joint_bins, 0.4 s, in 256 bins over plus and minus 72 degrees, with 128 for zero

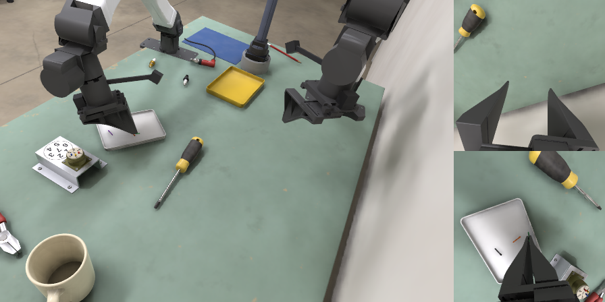R joints 4 45 66 63 71 57, 510 -174 38, 8 34 -94, 77 58 28, 3. L joints 12 28 59 87 89 52, 428 182 166, 10 -4 -99, -64 76 -10, 75. Camera 974 135 555, -69 -12 -71, -32 94 15

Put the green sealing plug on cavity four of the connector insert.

124 113 144 82 127 76 0 128 128 128 128 128 128 255
